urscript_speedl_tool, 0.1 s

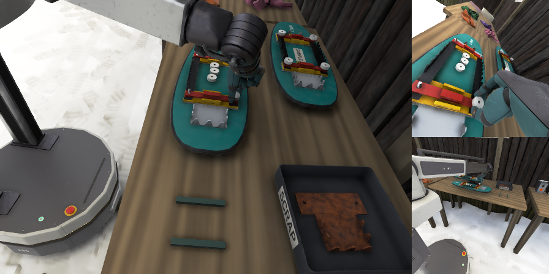R 119 419 547, 0 100 -1, 39 1 92, 20, tips 16 30 122, 24 63 123, 7 66 123, -8 29 70, -16 30 61. Base. Camera 1338, 8 73 68, 99 -10 0

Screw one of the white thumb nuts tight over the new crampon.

speedl(in_tool([0.003, 0.003, 0.001, -0.01, 0.00, 2.04]), a=5)
rq_move(242)
set_thumb([0.001, 0.015, -0.005])
set_index([-0.001, -0.014, -0.001])
set_middle([-0.004, -0.012, 0.000])
set_ring([0.001, -0.003, -0.011])
set_little([0.000, 0.000, 0.000])
set_base([0.000, 0.000, 0.00])
